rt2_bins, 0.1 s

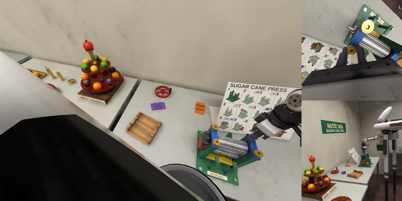R 648 -195 205, 0 0 -100, -87 49 0, 26. Base. Head 34 49. Camera 235 44 666, 54 37 -75, 57 -82 0

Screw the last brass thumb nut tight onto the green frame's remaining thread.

0 128 127 129 128 128 128 255 128 128 128 128 128
